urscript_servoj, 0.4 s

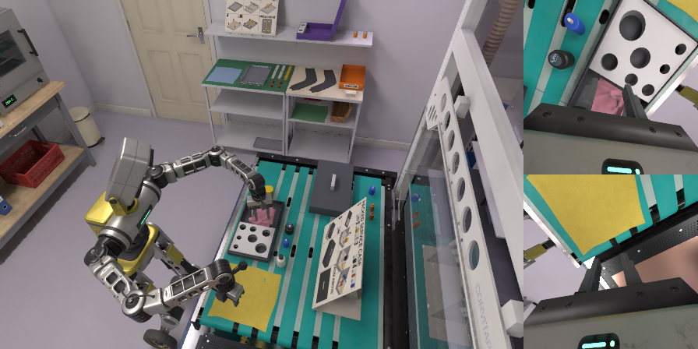R joints 101 31 -83 65 -88 103 -40, 557 -214 187, 5 0 -100, 97 -26 4, 36. L joints 93 43 -85 79 -87 86 -36, 549 230 108, 13 -15 -98, -94 -32 -7, 45. Torso joints 412. Base. Camera 848 -677 1370, -21 67 -71, 96 27 -4
servoj([1.7604, 0.5406, -1.4496, 1.1396, -1.5383, 1.8001, -0.7006]) # right
rq_move(172) # right
servoj([1.6169, 0.7573, -1.4870, 1.3820, -1.5136, 1.4985, -0.6213]) # left
rq_move(151) # left
set_torso([0.412])
set_base([0.000, 0.000, 0.0000])

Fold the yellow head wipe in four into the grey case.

servoj([1.6428, 0.4735, -1.4844, 1.0420, -1.5747, 1.7039, -0.9694]) # right
servoj([1.6375, 0.4313, -1.5140, 1.1958, -1.5374, 1.5620, -0.6417]) # left
set_base([0.000, 0.000, 0.0001])
